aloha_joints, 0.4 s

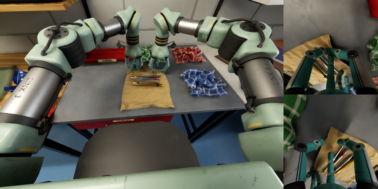R joints 100 22 -100 70 -112 105 18, 601 -142 812, 0 0 -100, -100 7 0, 42, tips 0 -29 147, 25 14 147, -25 14 147. L joints 99 0 -98 50 -113 109 11, 607 -6 819, -1 0 -100, 100 -6 -1, 0, tips 0 9 143, 7 -3 142, -7 -4 143. Torso joints 178. Base. Head -5 51. Camera 102 -7 1207, 62 -5 -78, -8 -100 0
[1.726, 0.001, -1.716, 0.879, -1.964, 1.899, 0.194, 0.00, 0.000, 0.009, 0.143, 0.007, -0.003, 0.142, -0.007, -0.004, 0.143, 1.749, 0.382, -1.751, 1.230, -1.963, 1.836, 0.316, 0.29, 0.000, -0.029, 0.147, 0.025, 0.014, 0.147, -0.025, 0.014, 0.147, 0.178, 0.000, 0.000, 0.000, -0.082, 0.897]

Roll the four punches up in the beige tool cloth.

[1.726, 0.001, -1.716, 0.879, -1.964, 1.899, 0.194, 0.14, 0.000, -0.012, 0.129, -0.018, 0.010, 0.122, 0.019, 0.010, 0.121, 1.721, 0.385, -1.751, 1.237, -1.973, 1.810, 0.333, 0.32, 0.000, -0.031, 0.147, 0.026, 0.015, 0.147, -0.027, 0.015, 0.147, 0.178, 0.000, 0.000, 0.000, -0.082, 0.897]
